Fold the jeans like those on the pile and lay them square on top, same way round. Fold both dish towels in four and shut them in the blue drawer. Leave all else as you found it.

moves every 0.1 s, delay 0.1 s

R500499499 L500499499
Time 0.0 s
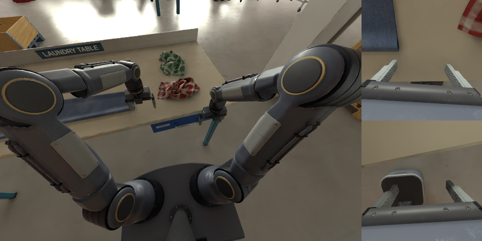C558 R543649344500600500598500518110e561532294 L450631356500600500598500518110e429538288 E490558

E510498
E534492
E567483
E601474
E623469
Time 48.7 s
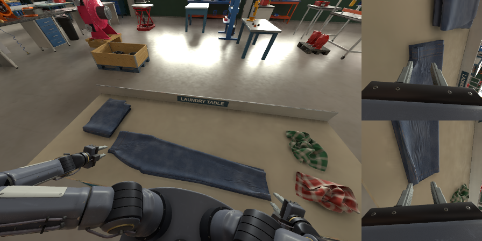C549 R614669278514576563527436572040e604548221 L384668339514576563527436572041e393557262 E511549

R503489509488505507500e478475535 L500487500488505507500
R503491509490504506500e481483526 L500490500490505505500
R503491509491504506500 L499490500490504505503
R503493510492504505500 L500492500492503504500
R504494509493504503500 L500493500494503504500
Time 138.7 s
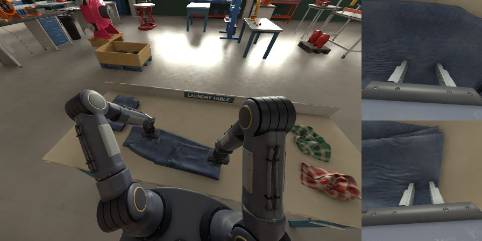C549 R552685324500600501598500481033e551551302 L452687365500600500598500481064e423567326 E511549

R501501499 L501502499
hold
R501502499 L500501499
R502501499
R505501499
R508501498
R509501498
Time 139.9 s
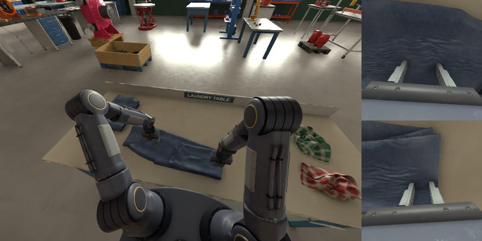C549 R558685324500600500598500481033e555551302 L452687365500600500598500481064e423567326 E511549

R508501499 L500501499500500500500
R508501499
R509501499
R507501500
hold
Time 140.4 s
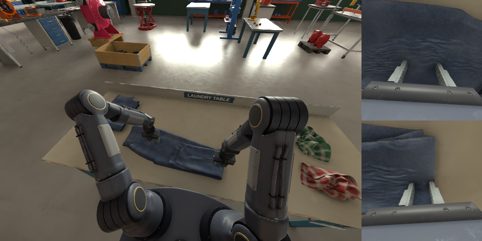C549 R561686324500600501598501481034e559552302 L452687365500600500598500481064e423567326 E511549

hold
R502500499
hold
R502495499 L501497499
R501486499 L502488499
R499475499501501499504 L503477500500501500497
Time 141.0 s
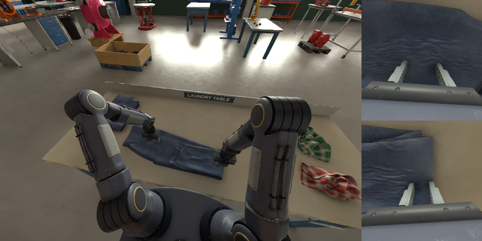C549 R561683324500600500598500481033e559550300 L452685365500600500598500481064e423566325 E511549

R497466500502501499500 L505468500
R495468500502500499506 L506469499500500500496
R495479500502500499500 L508478498499500500500
R494491501501500498500 L508489498498500499500
R491497501501500498500 L510495499
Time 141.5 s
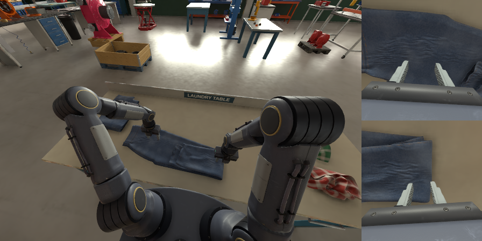C549 R559671325502600504598499480039e554542289 L455673365500600499598500480060e423559320 E511549

R488499500501500498504 L511497499498500499500
R485499500501500498500 L513497498498500499500
R482500501501500498500 L514497497498500498500
R479500502501500498500 L514498497498500498500
R476500502501500498504 L516498497498500498500
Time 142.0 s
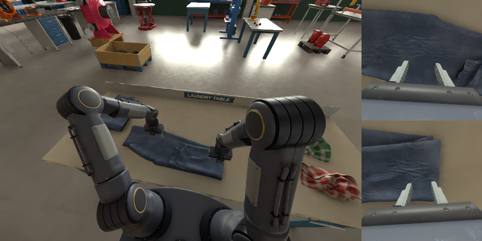C549 R551671325506600505598495480043e545542288 L461672364503600496598496480060e425560321 E511549

R474500501501500498500 L517498497498500499500
R471499501501500498500 L519498496498501499500
R468499502501500498500 L521498496498501499500
R466500503501500498504 L521498496498500498500
R463500503 L522498496e506506507
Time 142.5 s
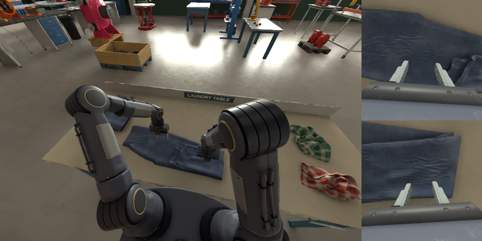C549 R535671327510599506598492480051e530544285 L471672363505600492598493480060e429561324 E511549

R459500503501499499500 L524499496498500498500
R457499503501499498500 L525499495
R455499503501500498504 L526499495498500499497
R453500504501500498500 L527499495498500499497
R451500504501500499500 L529499495498500498500
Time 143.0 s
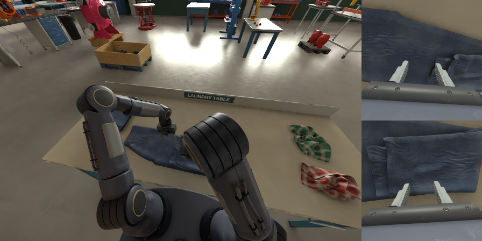C549 R513671329513599508597489480055e513549280 L484671362508599488598490480060e434563328 E511549

R447500504501500499500 L530499494498500498500
R453500503501500499503 L527498494
R463500502501500499500 L522499495499500499500
R478499501 L514499497
hold
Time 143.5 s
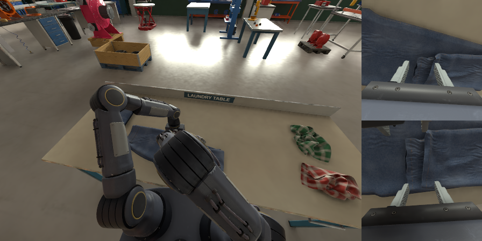C549 R491671330516598509597486480058e502556275 L496671360510598486597488481057e441565331 E511549

hold
hold
hold
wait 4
B500502500
B502509500
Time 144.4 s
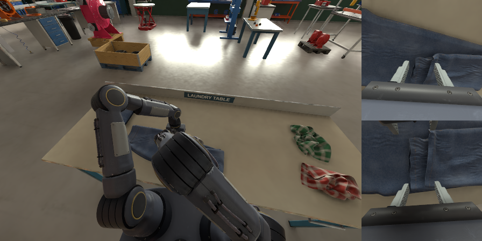C549 R491671330515598509597487480058e502556275 L496671360510598486597487481057e441565331 E511549

L500500500 B504520500
R498500500 B507532499
B508542499
R498500500500500499500 B510550499
B511556499
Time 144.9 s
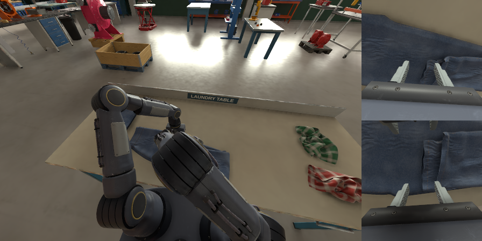C549 R490671330515598509597487480058e499556276 L496671360510598486597487481057e438565332 E511549

B513564499
B513567499
B514569499
B514570499
B514570499
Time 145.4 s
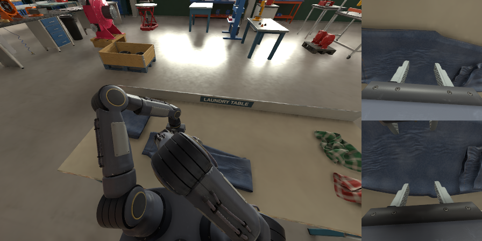C549 R490671331516598509597486480058e498556277 L496671360510599486597487481057e437565333 E511549

B513565499
L501499498 B512560499
B511555499
B510548499
B508537499
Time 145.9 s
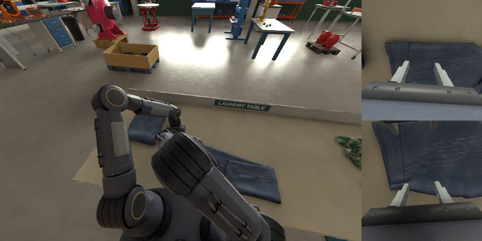C549 R491671330516598509597486480058e500556276 L496671359510598486597487481057e440565332 E511549

B506528499
B503516500
hold
hold
hold
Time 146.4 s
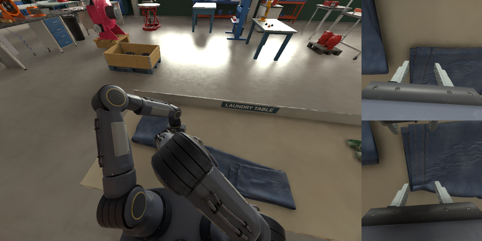C549 R491671330516598509597486480058e502556275 L497671359510598486597487481057e442565331 E511549

hold
hold
hold
hold
R500503499 L500503499
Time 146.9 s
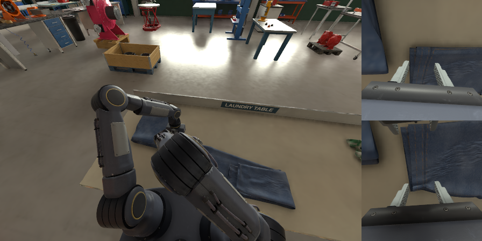C549 R491671330516598509597486480058e501556275 L496671360510598486597487481057e441565331 E511549

R499508500500500501503 L499508499500500500504
R498514500 L498513499
R498516500500499501505 L498515500500500501506
R497517500 L498516500
R497517501501499501500 L499516500
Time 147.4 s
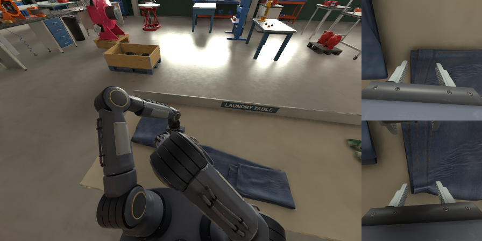C549 R489678331515599509597487481063e499560278 L495678360509599486597488481063e442568334 E511549

R498514500 L499513500
R499510499 L499509500
L499504499
R500501499
hold
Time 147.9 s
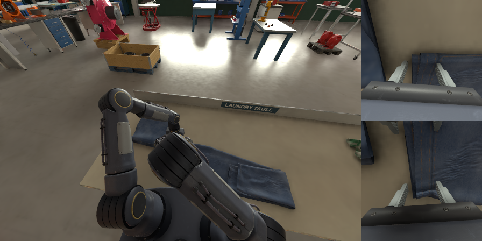C549 R488682331514599510597488481063e498563280 L494682360509599486597488480063e442571335 E511549

L501499499
hold
R501500499 L501501499
R501502499 L501502499
R501503500 L501503498
R501503500 L501502498
R502502499 L501502498
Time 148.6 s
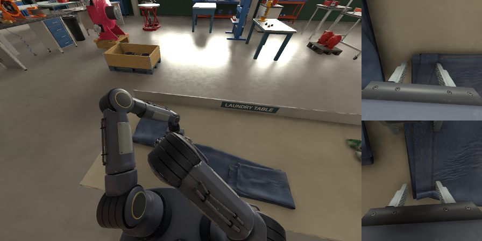C549 R488684331514599510597488481063e497564281 L494684360509599486597488481063e443571336 E511549

R502502499 L501503499
R501502499 L501503499
R501503499 L501503498
R501503499 L501502498
R501502499 L501502498
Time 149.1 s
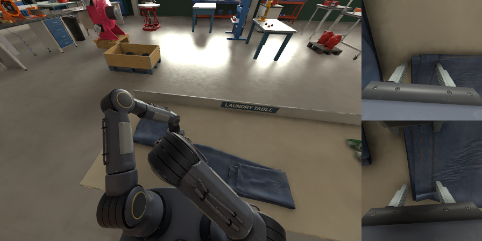C549 R489685331514599510597488481063e497565281 L494685360509599486597488481063e443572336 E511549

R501502500 L501502499
R501503500 L501503499
R501503499 L501503499
R501502499500500500491 L501502499500500500490
R502501499 L502501498
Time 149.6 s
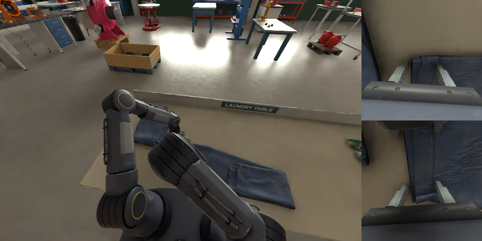C549 R489687332514599510597488481063e497566282 L495687360509599486597488480063e444573337 E511549

R503500499500500499485 L503500498500500499485
R504500499 L504500498
R504500498500500498488 L503500499500499499493
R504500498500500498500 L503501498500500498500
R503501498500500498493 L503501498500500498495
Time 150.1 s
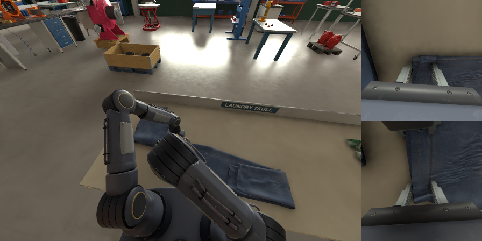C549 R490687332516598510597486481044e496566282 L496687359512598486597486481042e443574337 E511549

R504501498499500498500 L504501498499500498500
R505501499499500497495 L504502498499500498494
R505502499499500497500 L505502498499500497500
R505502499500500496493 L504501498499500496493
R506502498499500496500 L505501498499500495500
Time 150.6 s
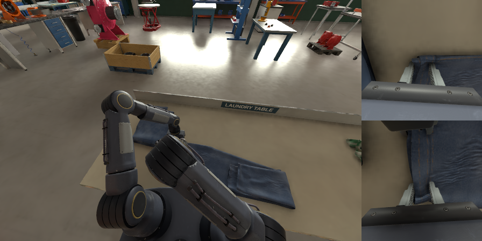C549 R491687332520598509597482481028e495568281 L497687359516597484596481481027e441575338 E511549

R506501498499500495493 L504501498499500495494
R506501498499500494500 L506502498499500495500
R505501498499500493494 L505501498499500494493
R506502498499501492500 L506501498499500492500
R505502498498500491493 L505500498498500491493
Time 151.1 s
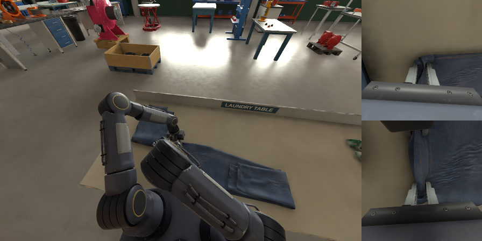C549 R493687331530595507594472481018e491571279 L499687359525595483594472481018e436578338 E511549

R505502498498500492500 L505501498498500492500
R505502498499500493493 L505501499499500493493
R506502498
R504502498499500498494 L504502499500500498495
R504502498499500500494 L503502499500500499495
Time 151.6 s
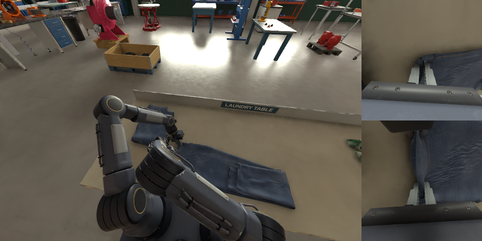C549 R495687331539592505591463482010e489574279 L500687359534592481591463482008e431581338 E511549

R502502498500500500495
L501502499
hold
R501503498
hold
L500502499
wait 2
R502495497500500502500 L501494500500500503500
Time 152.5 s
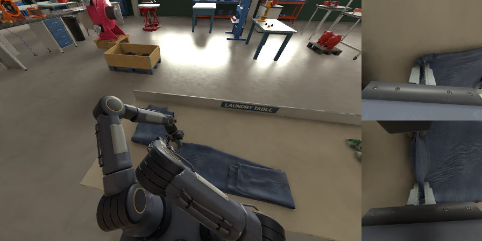C549 R495687331539592505591462482010e488575278 L500686358535592481591462482008e430581337 E511549

R503487497502500503500 L502486499500500505500
R505477497503499505500 L504477499500500507500
R506470497504499506500 L506470498500500508500
R507467497505499507500 L508467498500500508500
R508468497505499507500 L509468498500500508500
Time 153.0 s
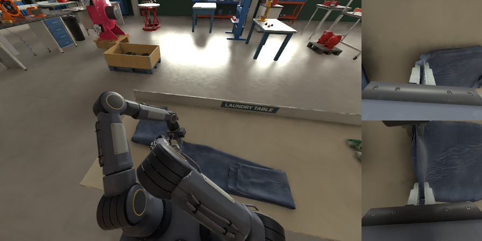C549 R497677330532594510594470481010e495562273 L502677358526595480594471482007e437571334 E511549

R509469497504499507500 L510469498500500508500
R511470496504499508500 L511469498500500509500
R512471496504499509500 L512470497501500510500
R513472495503500510500 L513471497502500511500
R515473495502500510500 L515472496502500511500e524489494
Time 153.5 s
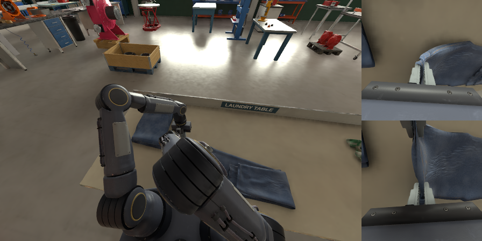C549 R502662329517597518597486481010e509546267 L507662357511597480597486482007e448562330 E511549

R517474494502500511500 L517473496503500511500e525491495
R519474494502500511500 L520473496503500511500
R519475494502500510500 L520474495503500511500
R516480495501500508500 L517479496502500509500
R512486496501500506500 L512485497502500507500
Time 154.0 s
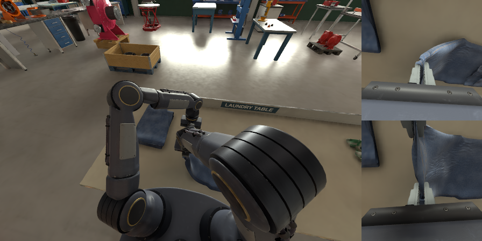C549 R510649327499598521598505481010e531534263 L515649355492598484598505481007e460558327 E511549

R506493497 L506493498
R502497498 L502497499
R499499499500500500500
L500499500
hold
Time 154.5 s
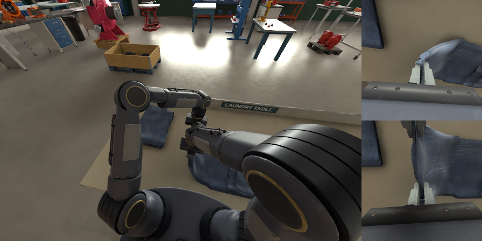C549 R513646327495598522598509481010e534533262 L518646354488598485598509482007e463558327 E511549

hold
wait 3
B500497500
B500491500
B500481500
B500471500
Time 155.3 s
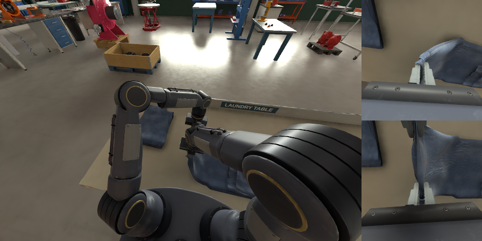C549 R513646327496598522598509481010e536533262 L518646354488598485598509482007e465558326 E511549

B500462500
B500454500
B500447500
B500440500
B500435500
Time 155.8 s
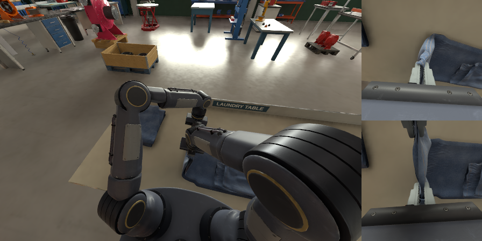C549 R513646327495598522598509481010e538533262 L518646354488598485598509482007e466558326 E511549

B500431499
B500428499
B500426499
B500426500
B500429500
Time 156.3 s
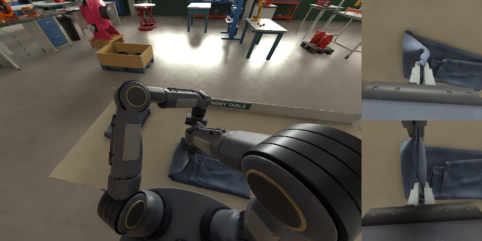C549 R513646327495598522598509481010e538533262 L518646354488598485598509482007e467558326 E511549

B500432500
B500435500
B500440500
B500445500
B500452499
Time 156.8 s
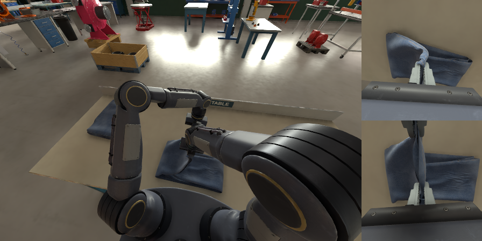C549 R512646327495598522598509481010e537533262 L518646354487598485598510482007e465558326 E511549

B500461500
B500470500
R498499499 B500480500
B500489500
hold
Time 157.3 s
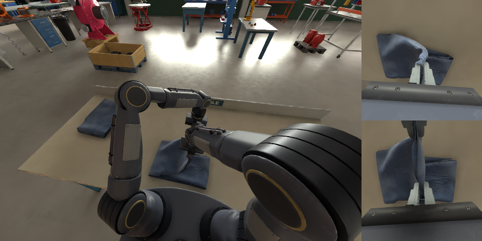C549 R512646327495597522598509481010e534533263 L517646354487598485598510482007e462558327 E511549

hold
hold
hold
hold
L500499499
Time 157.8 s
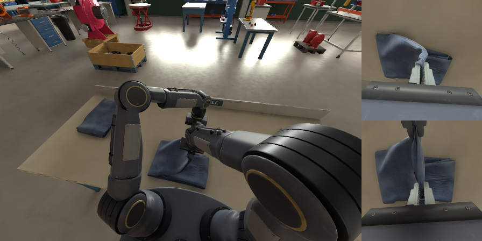C549 R513646327495598522598509481010e534533262 L518646354488598485598510482007e463558327 E511549

hold
hold
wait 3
R505502498501500503500 L505502498501500503500
R510506498501500506500 L510506497502500506500
R516510497501500510500 L517510496502501510500
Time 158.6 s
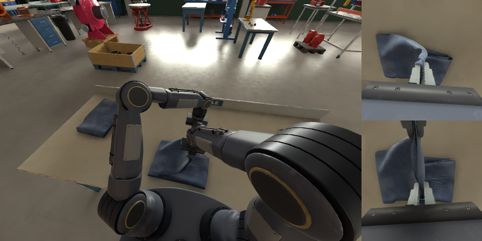C549 R515648327492597522597513482009e538533264 L520647354484598486597513482007e467559327 E511549

R518513496502500513500 L519513495503501512500
R520514495503500514500 L520514494503500513500
R519514495503500514500 L519514494504500513500
R516512496502500512500 L516513495503501512500
R514512497501500511500 L514513496503501511500
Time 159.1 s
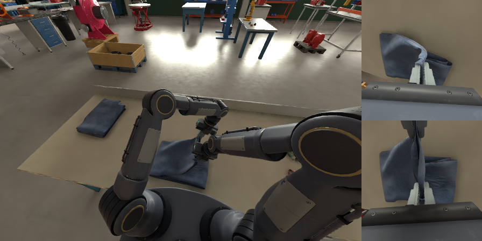C549 R523655325470592526592535483009e562535274 L529655352462592491592536482007e486567327 E511549

R512512497501500510500 L512512497503500510500
R512513496502501510500 L512512496503500510500
R512512497502501510500 L511511496502501509500
R512512497502500510500 L511512496502501509500
R511513497502500511500 L511514497502500510500
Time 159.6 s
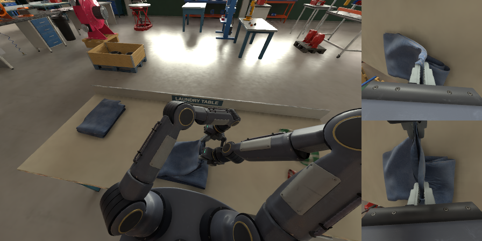C549 R530662324454584528584551484010e590546282 L535661350447585495584552483007e501577325 E511549

R511515496502500512500 L511516497502500511500
R513517496502501513500 L512518497503500512500
R514519497503501513500 L513519496503500513500
R513521496503501513500 L512520496503500513500
R511520496503500513500 L509520497503500513500
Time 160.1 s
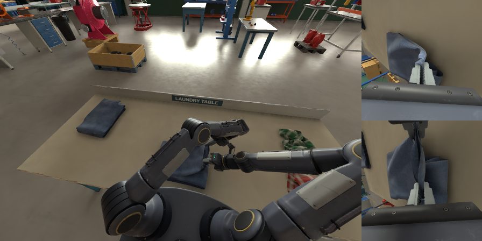C549 R536671322437571532571569486010e621573278 L541671349430571498571569486007e518598319 E511549

R508516497502500510500 L504517497502499511500e526551476
R506510498502501507500e513522490 L504511497502500507500e522539473
R502504498e508515491 L504503498e513521482
L502500499e505510491
Le500503499
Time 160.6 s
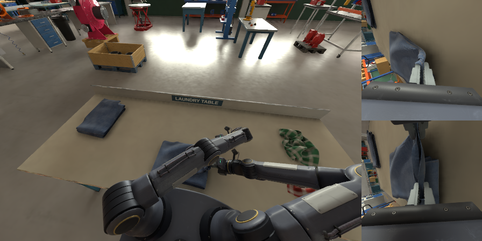C549 R539676322430563534563577487010e630588271 L544676348423563499563577488007e526614309 E511549

R499500500 L499499499500501500500
hold
hold
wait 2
R498500500500499500500 L497499499
hold
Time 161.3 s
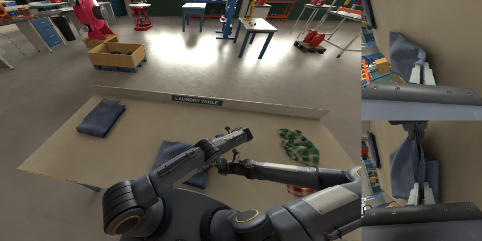C549 R539676322430563534563577487010e630588271 L544676348422563500563577487007e527613309 E511549

L497499499
R498499499 L498499499
hold
hold
R499499499500500500520 L499499499500500500523
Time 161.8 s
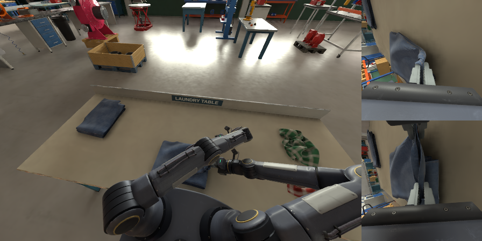C549 R538676322430563533563577488010e630588272 L544676348422563500563577487007e526612309 E511549

hold
hold
R499500500 L498500499
hold
hold
